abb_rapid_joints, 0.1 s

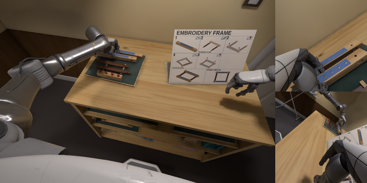R joints 32 67 -30 103 102 -72 -51, 576 -354 109, -1 0 -100, 16 99 0, 17, tips 15 28 134, 16 73 135, 7 48 80, -11 43 71. L joints 45 47 -48 78 47 -50 38, 787 323 49, 2 -10 -99, -100 6 -2, 24, tips 15 -31 134, 24 -71 136, 6 -71 135, -11 -71 132. Torso joints 744. Base. Head 13 55. Camera 127 16 632, 55 13 -82, 23 -97 0
T_ROB_R: MoveAbsJ [32.0,66.8,-29.7,102.5,101.8,-71.5,-51.4], vmax, fine, tool0;
T_ROB_R: g_MoveTo 16.6;
T_ROB_R: Set_thumb [14.8,27.7,134.1];
T_ROB_R: Set_index [16.4,73.4,135.2];
T_ROB_R: Set_middle [6.6,47.5,80.1];
T_ROB_R: Set_ring [-10.8,43.4,71.5];
T_ROB_L: MoveAbsJ [45.2,47.0,-48.1,78.2,47.1,-49.7,37.5], vmax, fine, tool0;
T_ROB_L: g_MoveTo 24.4;
T_ROB_L: Set_thumb [15.3,-30.5,133.8];
T_ROB_L: Set_index [24.3,-71.2,135.5];
T_ROB_L: Set_middle [5.9,-71.1,134.7];
T_ROB_L: Set_ring [-11.3,-70.5,131.6];
Set_torso [744.2];
Set_base [0.0,0.0,0.0];
Set_head [13.1,55.0];

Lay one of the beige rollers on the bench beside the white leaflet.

T_ROB_R: MoveAbsJ [31.9,67.0,-29.6,102.8,101.8,-71.4,-51.3], vmax, fine, tool0;
T_ROB_R: g_MoveTo 17.1;
T_ROB_R: Set_thumb [15.1,27.7,134.1];
T_ROB_R: Set_index [16.2,73.7,135.2];
T_ROB_R: Set_middle [6.5,47.4,80.1];
T_ROB_R: Set_ring [-10.8,43.6,72.0];
T_ROB_L: MoveAbsJ [45.7,49.4,-48.1,85.7,46.1,-54.5,42.4], vmax, fine, tool0;
T_ROB_L: g_MoveTo 9.8;
T_ROB_L: Set_thumb [18.1,-58.0,123.9];
T_ROB_L: Set_index [22.7,-54.4,130.4];
T_ROB_L: Set_middle [5.7,-63.6,132.3];
T_ROB_L: Set_ring [-11.2,-65.8,130.5];
